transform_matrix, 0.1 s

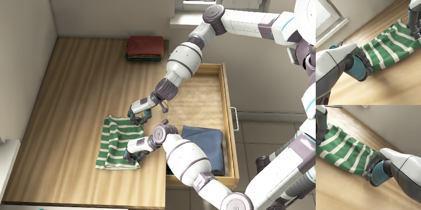R 749 -181 133, 4 0 -100, 100 -5 4, 3, tips 23 51 149, 30 73 152, 6 77 152. L 756 39 133, 4 -1 -100, -100 4 -4, 3, tips 23 -50 150, 29 -73 152, 6 -76 153. Base. Camera 682 1061 1618, -1 -67 -74, -100 1 1
right matrix: 0.050 0.998 0.044 0.749 0.999 -0.050 -0.002 -0.181 0.001 0.044 -0.999 0.133; gripper: 0.003; thumb: 0.023 0.051 0.149; index: 0.030 0.073 0.152; middle: 0.006 0.077 0.152
left matrix: -0.044 -0.998 0.040 0.756 -0.999 0.044 -0.008 0.039 0.006 -0.040 -0.999 0.133; gripper: 0.003; thumb: 0.023 -0.050 0.150; index: 0.029 -0.073 0.152; middle: 0.006 -0.076 0.153
base: 0.000 0.000 0.000

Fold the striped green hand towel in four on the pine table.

right gripper: 0.006; thumb: 0.022 0.047 0.151; index: 0.030 0.073 0.153; middle: 0.006 0.076 0.153
left matrix: -0.044 -0.998 0.040 0.757 -0.999 0.044 -0.008 0.039 0.006 -0.040 -0.999 0.134; gripper: 0.008; thumb: 0.022 -0.046 0.152; index: 0.029 -0.074 0.153
